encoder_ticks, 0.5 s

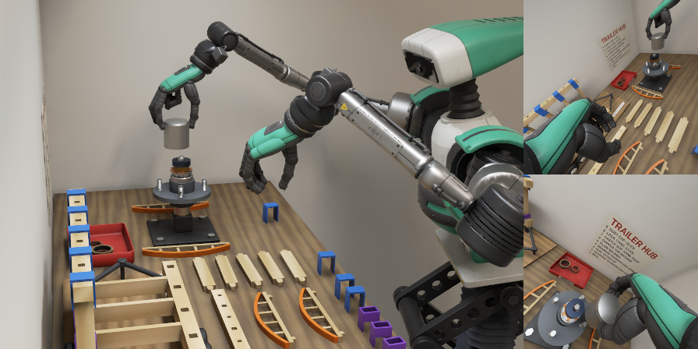R joints 107 28 -63 66 67 -85 23, 682 -154 1111, 1 1 -100, 98 18 1, 50, tips 15 14 124, 24 79 125, 6 80 125, -10 43 56, -22 42 51. L joints 114 79 -70 112 104 -79 27, 469 263 1115, -7 -25 -97, -97 25 0, 22, tips 15 -28 125, 21 -65 126, 4 -65 125, -13 -66 122, -27 -68 109. Torso joints 193. Base. Camera 497 1538 1541, -1 -95 -31, -100 0 2
3263,2371,1331,2794,2807,1087,2305,50,15,14,124,24,79,125,6,80,125,-10,43,56,-22,42,51,3345,2946,1246,3321,3226,1144,2360,22,15,-28,125,21,-65,126,4,-65,125,-13,-66,122,-27,-68,109,193,0,0,2048

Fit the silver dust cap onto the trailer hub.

3266,2348,1312,2840,2810,1082,2361,35,17,38,120,23,66,124,6,68,122,-11,43,55,-21,41,51,3344,2946,1246,3321,3225,1145,2360,22,15,-28,124,21,-66,126,4,-66,125,-13,-66,122,-27,-68,109,194,0,0,2048
